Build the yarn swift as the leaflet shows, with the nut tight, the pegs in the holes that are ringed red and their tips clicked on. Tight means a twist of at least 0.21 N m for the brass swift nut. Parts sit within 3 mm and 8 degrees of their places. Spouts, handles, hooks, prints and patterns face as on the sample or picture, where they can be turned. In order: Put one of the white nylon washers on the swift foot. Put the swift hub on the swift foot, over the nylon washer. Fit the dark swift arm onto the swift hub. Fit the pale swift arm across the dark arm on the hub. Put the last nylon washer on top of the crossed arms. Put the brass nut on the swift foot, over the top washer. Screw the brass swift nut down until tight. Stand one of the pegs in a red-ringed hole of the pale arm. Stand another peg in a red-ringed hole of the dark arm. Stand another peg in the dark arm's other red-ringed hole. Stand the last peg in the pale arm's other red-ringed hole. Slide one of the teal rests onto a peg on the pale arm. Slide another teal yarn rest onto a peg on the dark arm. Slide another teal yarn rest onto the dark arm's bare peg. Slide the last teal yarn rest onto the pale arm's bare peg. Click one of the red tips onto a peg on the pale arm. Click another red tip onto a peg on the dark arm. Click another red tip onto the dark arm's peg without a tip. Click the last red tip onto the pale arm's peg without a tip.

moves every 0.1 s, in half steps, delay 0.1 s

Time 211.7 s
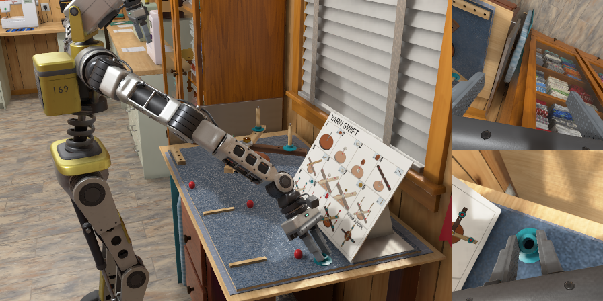C523 R557693517550576458436500423025e471611552 L416591750523597511457500590110e345576764

R479450535500496500500
R467454561500492500500
R457458580500490500500
R452464590500490500500
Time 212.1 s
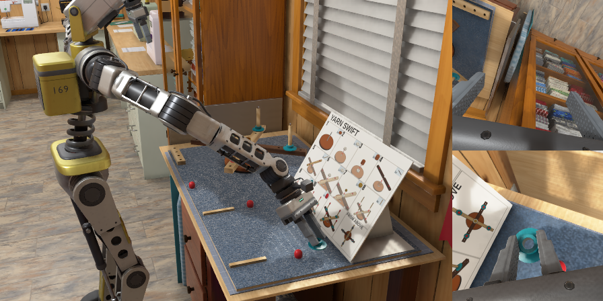C523 R553683525552575459438500422025e466601542 L416591750523597511457500590110e345576764

R450466592500490500500e473474471
R452468592500488500500e481478481
R452470594500488502500
R450470594500490502500
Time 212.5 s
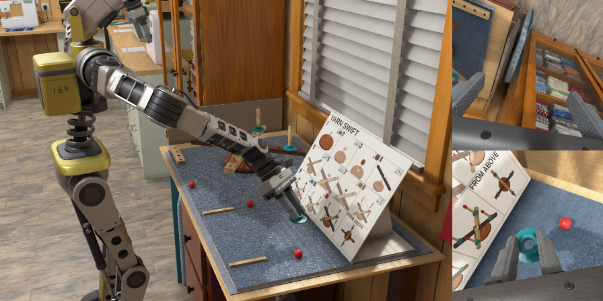C523 R543675544555575463445500417025e459595535 L416592750523597511457500590110e345576764

R450468594500490500500
R450468594500488500500
R450468594500488502500
R450468594500490502500
